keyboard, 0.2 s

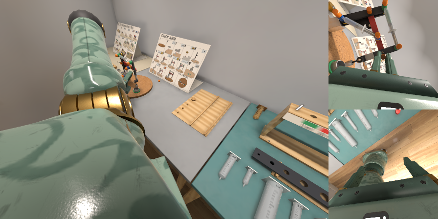R 290 203 -195, 0 100 0, 41 0 -91, 110. L -194 307 575, 33 -25 91, 36 -86 -36, 14. Base. Head 66 46. Camera 457, 0 72 70, 100 0 0

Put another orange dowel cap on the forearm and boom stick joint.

L> a1 r1 w1 x14
